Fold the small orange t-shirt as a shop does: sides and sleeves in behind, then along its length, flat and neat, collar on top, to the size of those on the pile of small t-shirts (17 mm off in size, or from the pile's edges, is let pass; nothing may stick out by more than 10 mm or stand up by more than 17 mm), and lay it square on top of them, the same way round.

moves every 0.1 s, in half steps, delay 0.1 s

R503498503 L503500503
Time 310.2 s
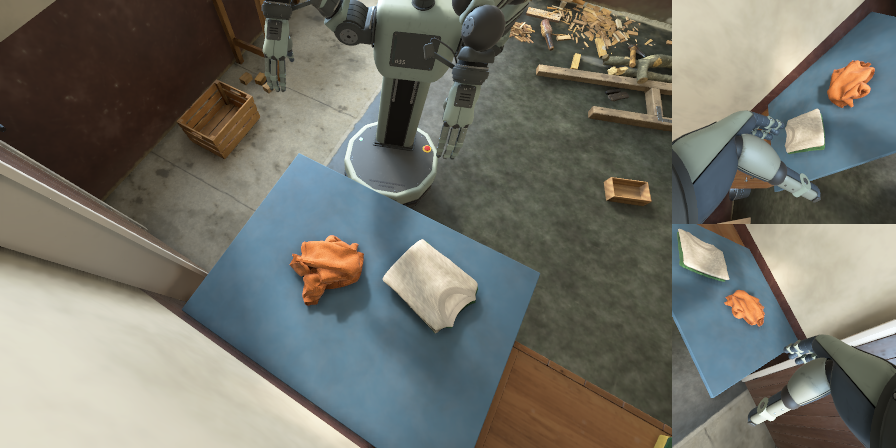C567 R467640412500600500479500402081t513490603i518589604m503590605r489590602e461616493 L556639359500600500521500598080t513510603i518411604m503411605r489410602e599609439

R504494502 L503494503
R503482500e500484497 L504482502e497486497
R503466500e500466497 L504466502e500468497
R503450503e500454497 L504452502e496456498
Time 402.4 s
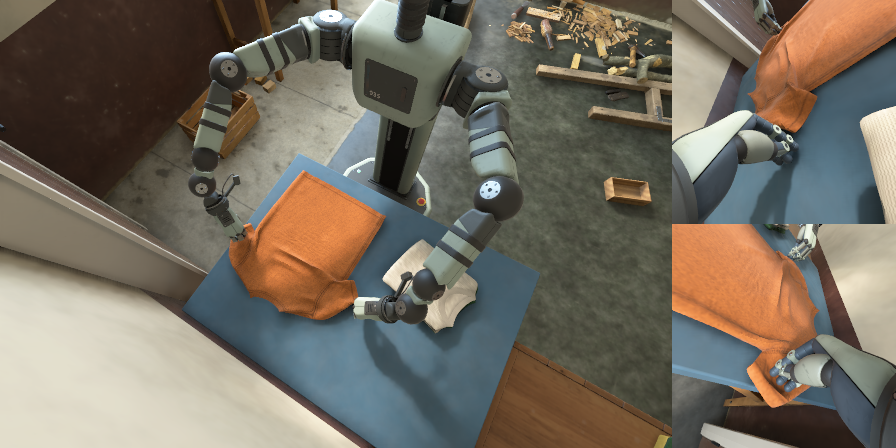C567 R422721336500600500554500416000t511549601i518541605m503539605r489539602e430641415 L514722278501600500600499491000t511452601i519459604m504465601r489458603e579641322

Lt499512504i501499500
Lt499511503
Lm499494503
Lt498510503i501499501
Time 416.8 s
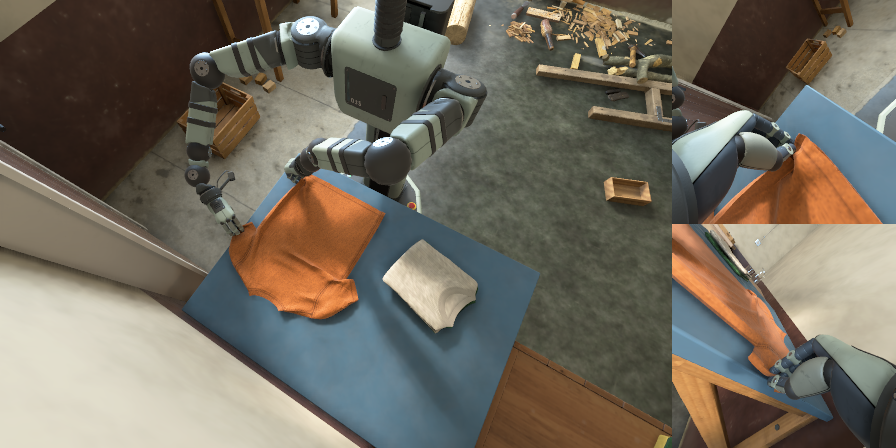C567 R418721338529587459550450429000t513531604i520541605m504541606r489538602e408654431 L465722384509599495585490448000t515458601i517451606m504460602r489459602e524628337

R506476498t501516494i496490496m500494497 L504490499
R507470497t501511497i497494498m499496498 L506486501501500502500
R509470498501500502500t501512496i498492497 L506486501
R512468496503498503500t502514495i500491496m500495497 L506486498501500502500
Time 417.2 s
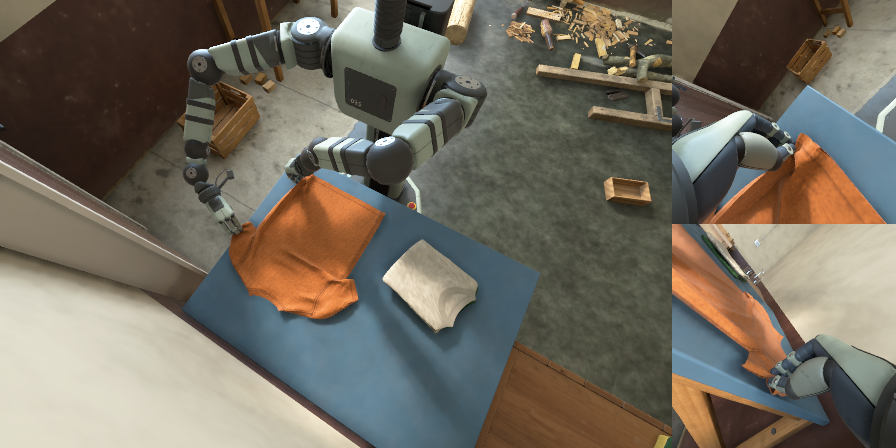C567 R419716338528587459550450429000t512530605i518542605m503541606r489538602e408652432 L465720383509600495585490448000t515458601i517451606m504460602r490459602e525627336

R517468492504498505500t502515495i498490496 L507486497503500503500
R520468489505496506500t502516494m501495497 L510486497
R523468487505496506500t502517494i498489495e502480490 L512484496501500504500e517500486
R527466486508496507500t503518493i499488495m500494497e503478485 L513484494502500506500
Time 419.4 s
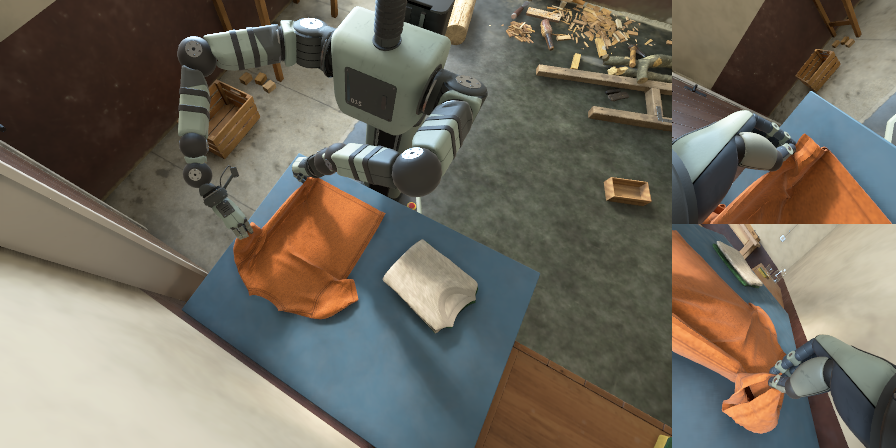C567 R432702330519595474562467428000t512531604i518542605m502539605r489538602e410637424 L471713379500600500585500448000t515458601i517451606m504460602r490459602e536625329

R556482468514490514500 L526492487505500509500
R556488468514490514500 L527492486506500511500
R553492467514490514500 L526496487506500511500
R550496470514492514500 L524498488506500511500
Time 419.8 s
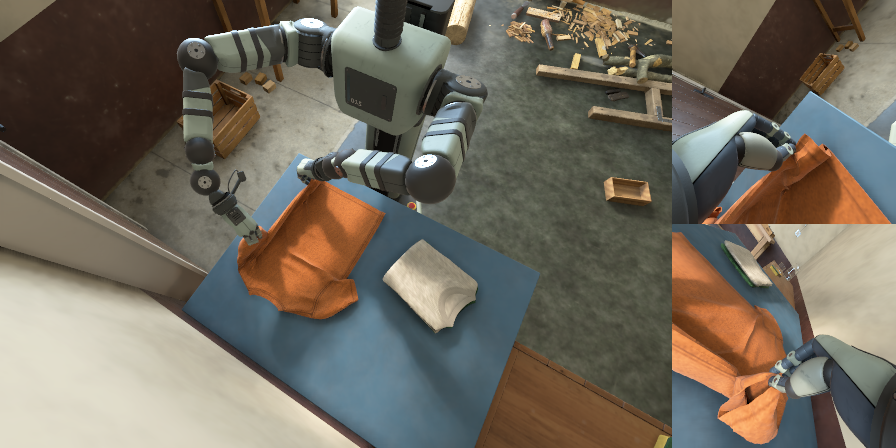C567 R441699324512598483568479430000t511531604i518542605m502539605r489538602e415630414 L475712377494600504585507448000t515458601i517451606m504460603r490459602e544626325

R551502471514490514500 L522498490505500509500
R550506473513492513500 L524500488505500509500
R547510472513492513500 L521504488506500508500
R544512475512492511500 L521506491506500508500
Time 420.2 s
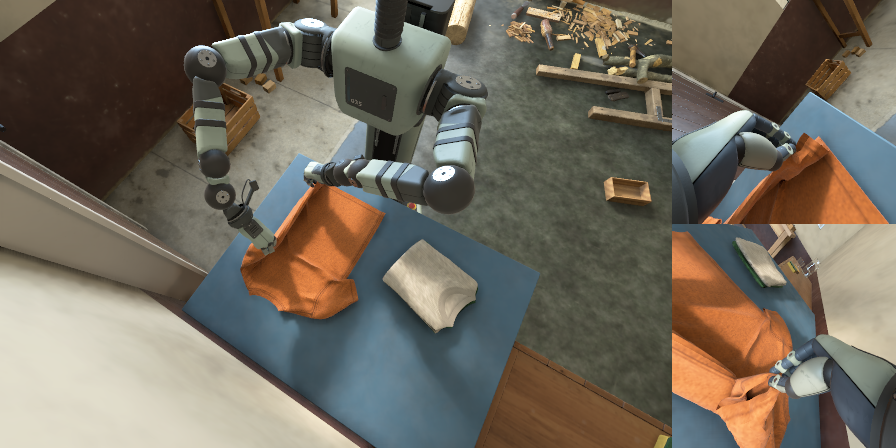C567 R451700318504600494574493433000t511531604i518542605m502539605r489538602e424626402 L479712374487599507584515448000t515458601i517451606m504460603r490459602e552629321

R542516476510492512500 L518506491503500507500
R538520480509494511500 L517508492503500507500
R533524484508494509500 L513508494m500506497
R527526486508494507500 L513510494504500505500
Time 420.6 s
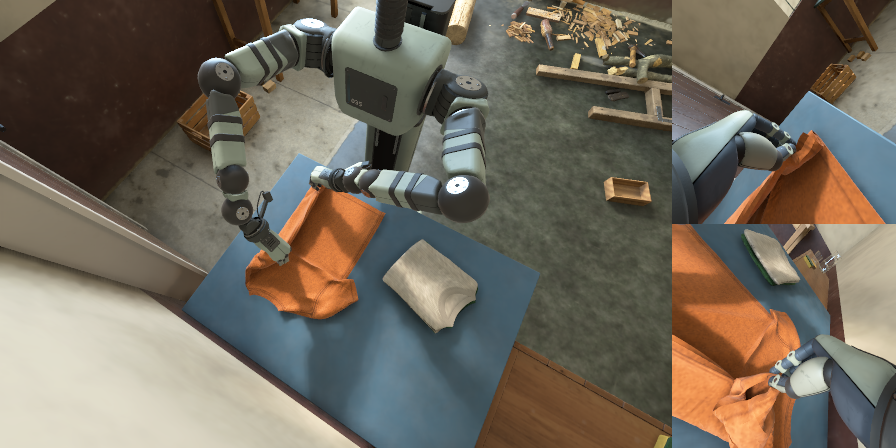C567 R459703313496600502577505437000t511531604i518542605m502539605r489538602e434626391 L483713372482598511583521449000t515458601i517451606m504460603r490459602e559633318

R524526488507496505500 L510510497
R520524489505496506500 L510510497503500503500i499526487
R515526493 L506510498501500504500r500501500
R512524496503498503500 L504510499
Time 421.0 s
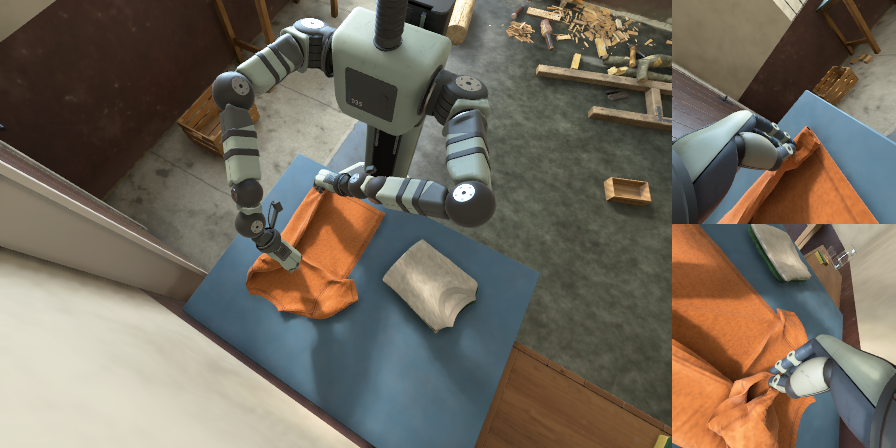C567 R464709310491599507579511440000t511531604i518542605m502539605r489538602e441629385 L485715371480597513583524449000t514458601i517451606m503461602r490459602e563636317

R509524498 L503510500t504477484
R506522501501498502500 L503508500
R504520502 L501508502
R501518502 L501508502501500502500
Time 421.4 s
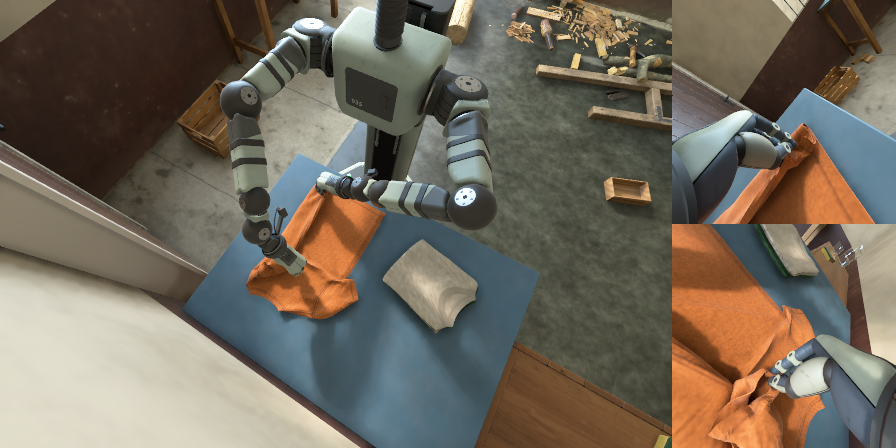C567 R466714309489599508580513441000t511531604i518542605m502539605r489538602e444633382 L486717370478597513583525450000t513454599i518453605m503461602r489460602e564639317

R500510503
hold
hold
R501498502
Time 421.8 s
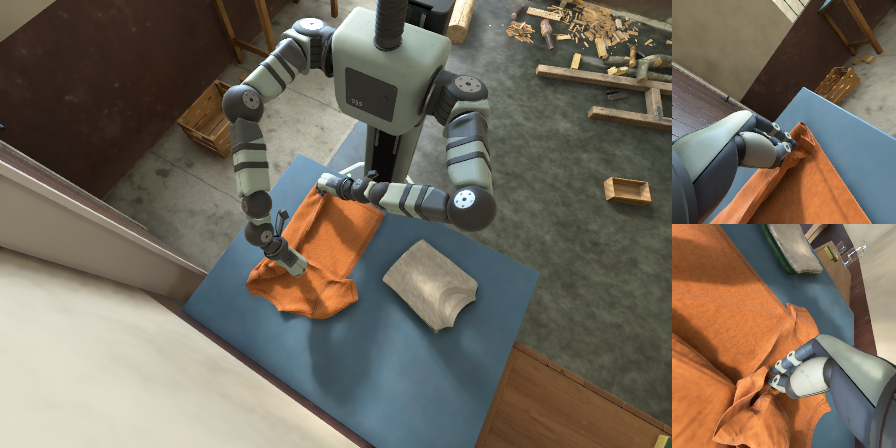C567 R466717309489599508580514442000t511531604i518542605m502539605r489538602e445634381 L486719370477596514582526450000t513454600i518453605m503461602r489460602e564640316

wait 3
R499498506 L498500504
R498498507
L498500504
hold
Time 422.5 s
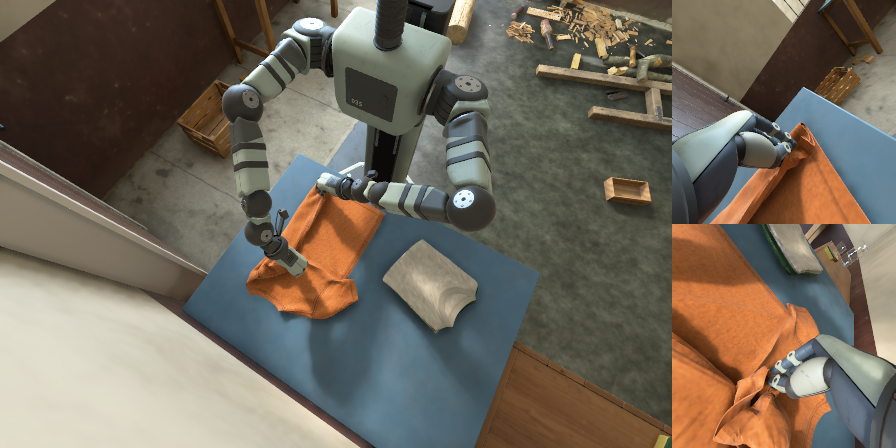C567 R466717309489599508580514442000t511531604i518542605m502539605r489538602e444634382 L486719371477596514582526450000t513454600i518453605m503461602r490460602e564640317

hold
hold
R503498500503500503500 L504500502503500503500
R506498498505498506500 L507500499505500506500
R509500495503498507500 L509500498505500509500
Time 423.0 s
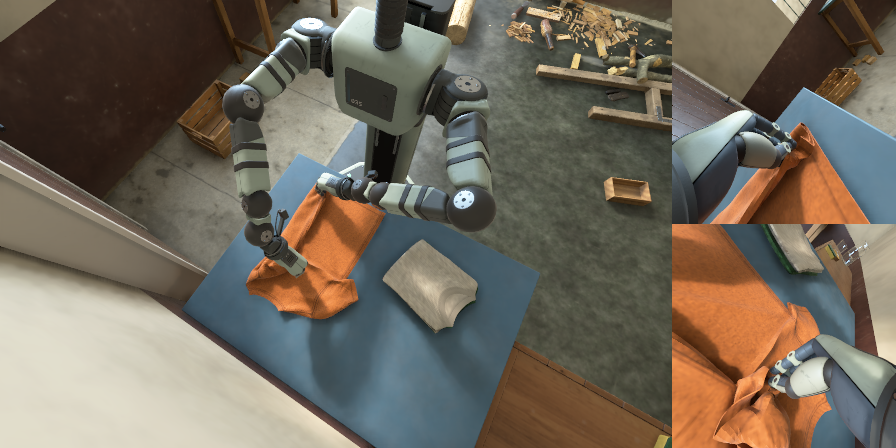C567 R466717309488599509580515442000t511531604i518542605m502539605r489538602e445634381 L486719371476596515582528450000t513454600i518453605m503461602r490460602e565641316

R511500494503498507500 L510500497505500509500
R509500492505498506500 L510500497505500509500
R509500492505496506500 L510500497505500509500
R511500494503496507500 L510500497505500509500
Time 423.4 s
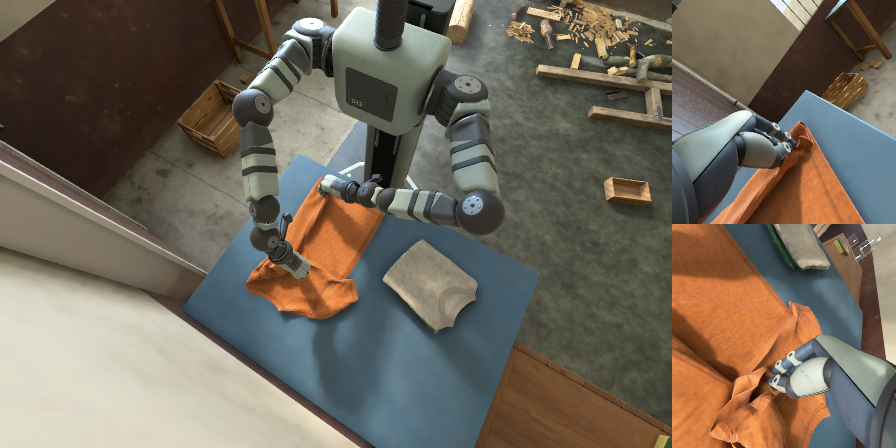C567 R468717307483598512580521444000t511531604i518542605m502539605r489538602e450635378 L488719370470594518580535451000t513454600i518453605m503461602r490460602e570644316

R511500494503498507500 L510500497505500509500
R511498494505498506500 L512500498506500508500
R511498494505498506500 L510500497508500509500
R507500497503498507500 L509500498505500509500e524524504
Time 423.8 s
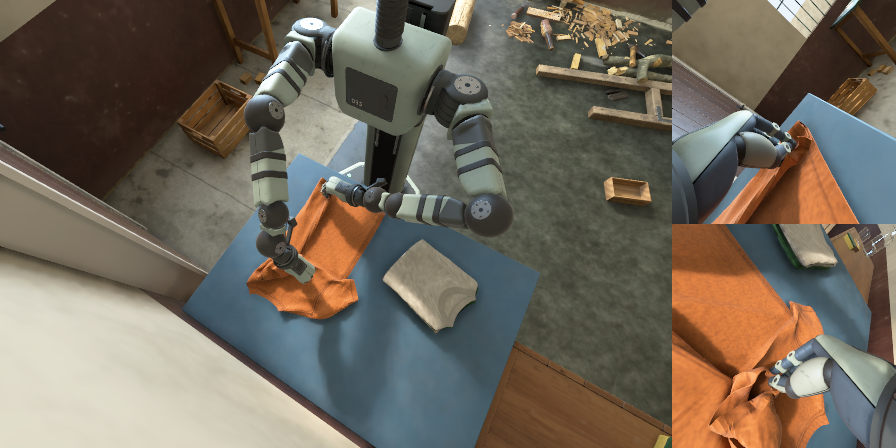C567 R470717305478596515580527446000t511531604i518542605m502539605r489538602e457636376 L490719369464591522578542453000t513454600i518453605m503461602r489460602e575647316

R506500498503498507500 L506500498505500509500
R504498502
hold
L498500504
